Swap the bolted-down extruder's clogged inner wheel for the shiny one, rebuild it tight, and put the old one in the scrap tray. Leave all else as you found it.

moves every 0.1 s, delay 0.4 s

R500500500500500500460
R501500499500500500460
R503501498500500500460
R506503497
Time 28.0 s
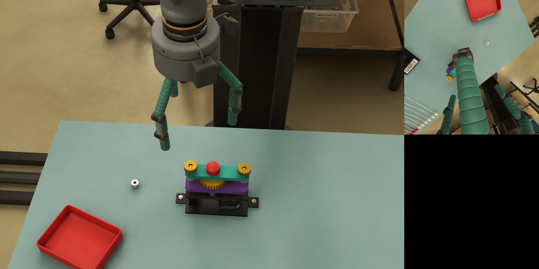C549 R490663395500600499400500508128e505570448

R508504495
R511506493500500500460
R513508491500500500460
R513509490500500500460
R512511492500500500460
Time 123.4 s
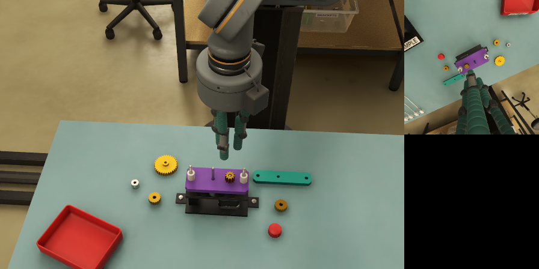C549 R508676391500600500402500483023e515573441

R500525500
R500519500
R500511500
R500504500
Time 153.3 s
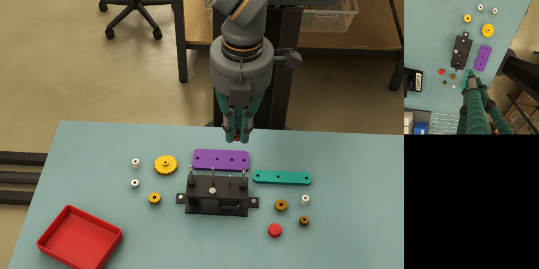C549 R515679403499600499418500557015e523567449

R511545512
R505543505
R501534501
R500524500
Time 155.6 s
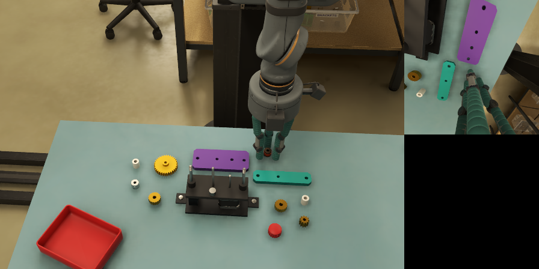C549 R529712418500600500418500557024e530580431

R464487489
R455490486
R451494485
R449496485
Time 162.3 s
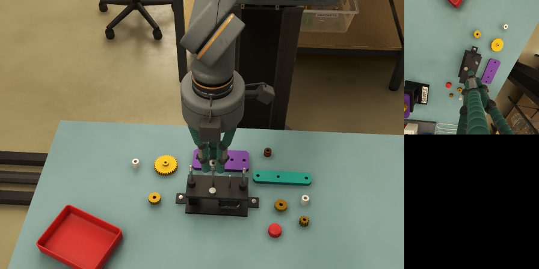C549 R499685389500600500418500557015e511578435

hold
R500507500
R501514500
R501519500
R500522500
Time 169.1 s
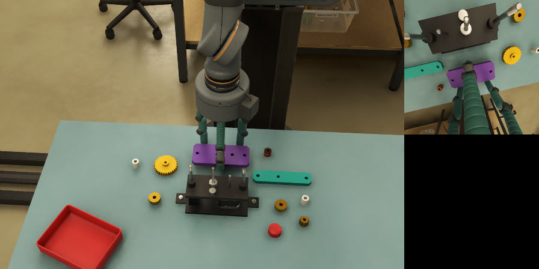C549 R504707416500600500410500457073e508578436

R497472461
R497486457
R497501462
R498510472
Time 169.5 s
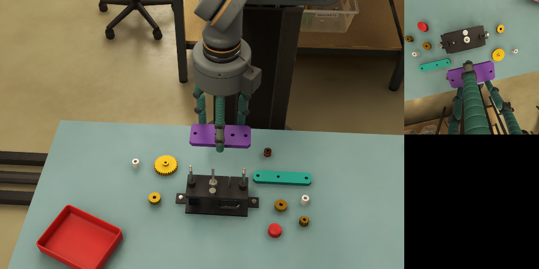C549 R503684410500600500410500457073e511568450

R499512486
R499508495
hold
R500501500
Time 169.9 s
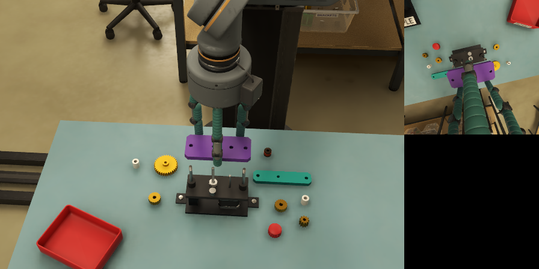C549 R502679393500600501410501457073e510574440

hold
hold
hold
hold
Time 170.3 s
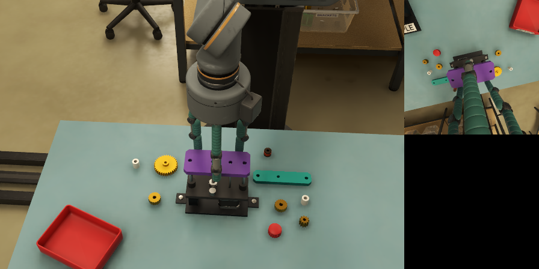C549 R501682391500600500410500457073e510575439

hold
R500501500
R500503500
R500505500
R500506500
R500506500
R500505500
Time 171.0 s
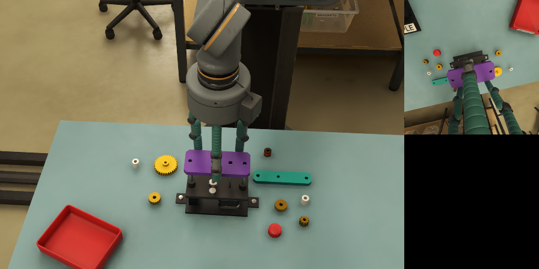C549 R502683391500600500410500457073e510575438

R500504501
hold
hold
hold
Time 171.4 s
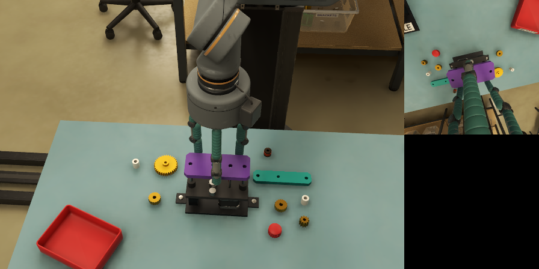C549 R502685391500600500410500457073e510576437

R500507500
R500516500
R500521500
R500521500
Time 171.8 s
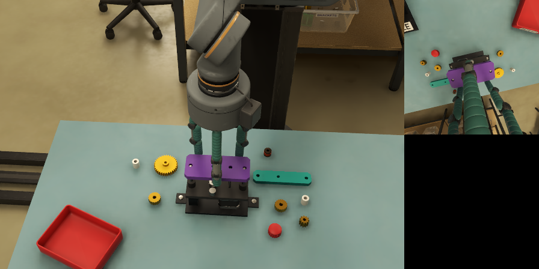C549 R502686391500600500410500457073e510577437

R500515500
R500509500
hold
R500502500
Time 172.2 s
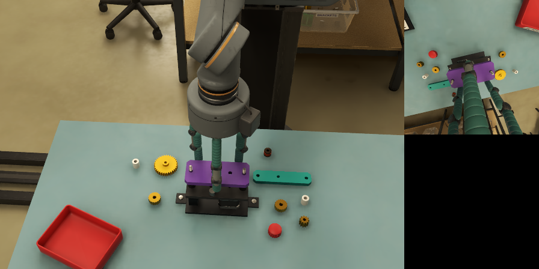C549 R502693391500600500410500457073e509580433

hold
hold
R500500500
hold
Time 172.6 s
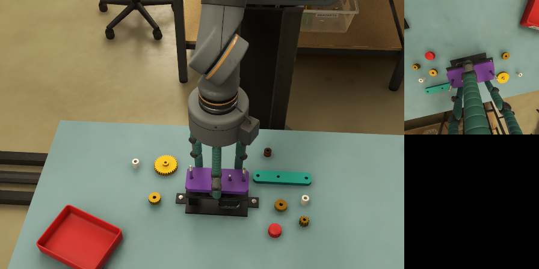C549 R502696391500600500410500457073e509581432

hold
hold
R500500500500500500512
hold
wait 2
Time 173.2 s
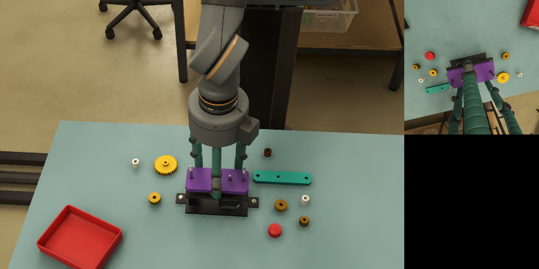C549 R502696391500600500410500457073e509581432

hold
hold
R500498500
R500493500
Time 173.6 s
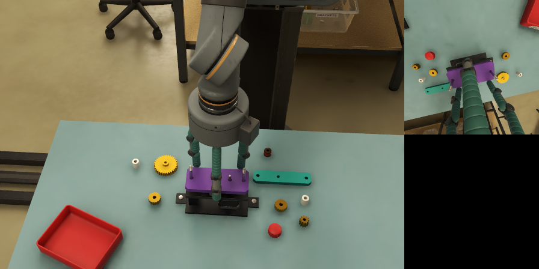C549 R502696391500600500410500457085e509581432

R500486500
R500478500
R500474500
R500472500
R502474499
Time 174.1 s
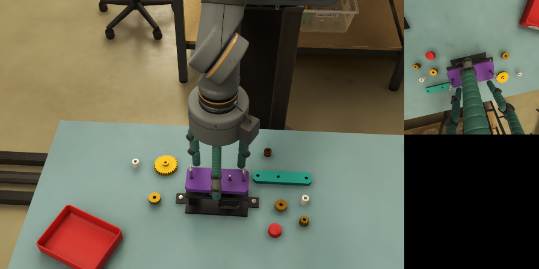C549 R502694391500600500410500457085e509580434

R506478498
R515483494501500500460
R529489489500500500460
R541496484500500500460
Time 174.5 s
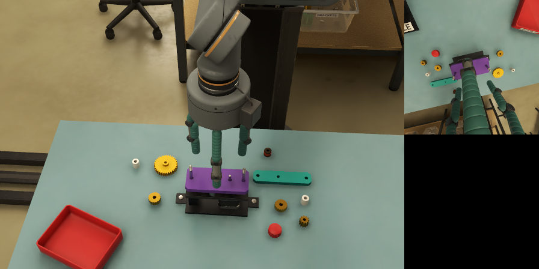C549 R502683391500600499410500457085e510575439

R547503482500500500460
R548510481500500500460
R546518482500500500463
R543525484
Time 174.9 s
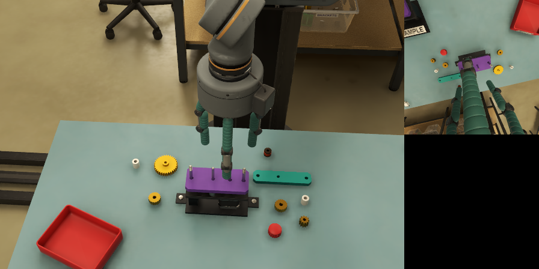C549 R510676388500600499410500457076e517574438

R538533486
R530538488
R519539492
R511536495
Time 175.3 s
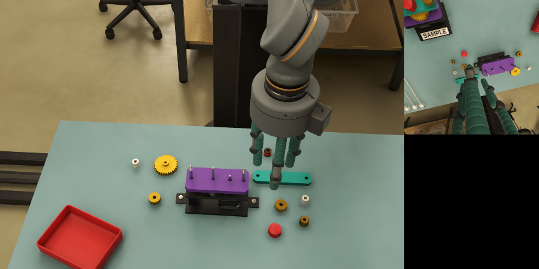C549 R531682379500600500410500457041e530581430

R504527498
R501517499
hold
hold
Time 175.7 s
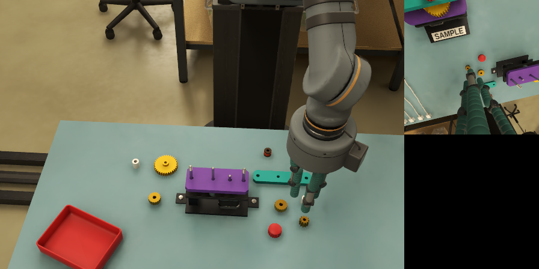C549 R542696375500600501410500457027e536590423

hold
R500500500
hold
hold
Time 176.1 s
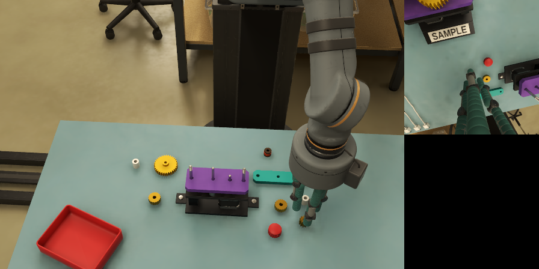C549 R543704374500600500410500457027e537594420

R500507500
R500514500
R500518500
R500517499
R500512500
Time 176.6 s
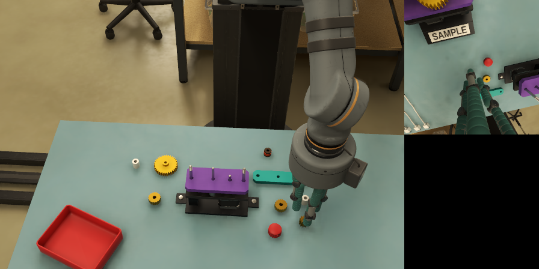C549 R543705374500600500410500457027e537595420

R500507500
R500503501500501500500
R500501500500501500484
R500501500500500500500
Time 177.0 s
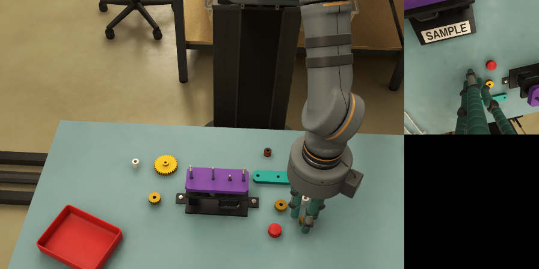C549 R543711374500600500410500457027e537598418

R500501500500499500500
R500500500
hold
hold
